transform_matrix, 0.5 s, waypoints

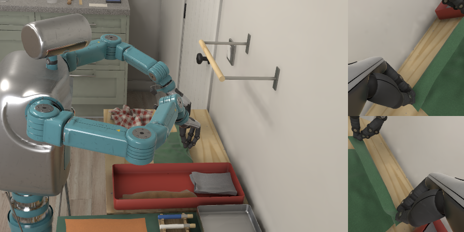R 597 -30 85, 0 1 -100, 90 43 0, 0, tips 14 37 125, 19 49 125, 4 48 126. L 602 189 70, 0 -1 -100, -95 31 -1, 0, tips 13 -40 125, 19 -46 124, 5 -50 126. Base. Camera 238 -1571 1019, 17 87 -46, 99 -15 8
right matrix: -0.434 0.901 -0.002 0.597 0.901 0.434 0.006 -0.030 0.007 0.001 -1.000 0.085; gripper: 0.000; thumb: 0.014 0.037 0.125; index: 0.019 0.049 0.125; middle: 0.004 0.048 0.126
left matrix: -0.315 -0.949 0.004 0.602 -0.949 0.315 -0.007 0.189 0.005 -0.006 -1.000 0.070; gripper: 0.000; thumb: 0.013 -0.040 0.125; index: 0.019 -0.046 0.124; middle: 0.005 -0.050 0.126
base: 0.000 0.000 0.000

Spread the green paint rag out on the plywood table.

right matrix: -0.434 0.901 -0.006 0.552 0.901 0.434 0.004 -0.029 0.006 -0.003 -1.000 0.071; thumb: 0.017 0.060 0.116; index: 0.019 0.033 0.119; middle: 0.005 0.041 0.122
left matrix: -0.307 -0.952 0.004 0.562 -0.952 0.307 -0.007 0.190 0.005 -0.005 -1.000 0.061; thumb: 0.017 -0.064 0.115; index: 0.019 -0.034 0.118; middle: 0.005 -0.042 0.122
